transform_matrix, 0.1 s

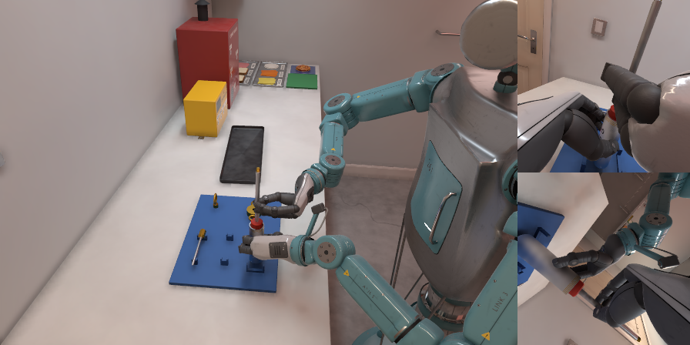R 529 35 191, 98 18 -2, -18 98 1, 4, tips 12 34 124, 19 53 126, 4 54 125. L 535 40 96, 32 -77 -55, -93 -35 -4, 28, tips 15 -23 124, 21 -67 126, 4 -66 125. Base. Camera 501 717 728, 4 -84 -54, -100 -5 1
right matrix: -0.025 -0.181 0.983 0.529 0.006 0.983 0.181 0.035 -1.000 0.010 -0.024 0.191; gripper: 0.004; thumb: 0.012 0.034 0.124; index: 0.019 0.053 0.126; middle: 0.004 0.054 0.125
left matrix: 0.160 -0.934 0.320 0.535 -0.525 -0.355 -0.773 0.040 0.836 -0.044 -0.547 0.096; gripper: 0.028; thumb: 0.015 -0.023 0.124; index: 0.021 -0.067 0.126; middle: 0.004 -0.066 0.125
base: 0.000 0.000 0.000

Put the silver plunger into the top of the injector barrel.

right matrix: -0.032 -0.179 0.983 0.530 0.004 0.984 0.179 0.034 -0.999 0.010 -0.031 0.189; gripper: 0.000; thumb: 0.015 0.053 0.117; index: 0.019 0.038 0.120; middle: 0.004 0.048 0.122
left matrix: 0.162 -0.934 0.319 0.535 -0.526 -0.355 -0.773 0.040 0.835 -0.042 -0.548 0.095; gripper: 0.013; thumb: 0.018 -0.046 0.118; index: 0.020 -0.051 0.121; middle: 0.004 -0.060 0.124
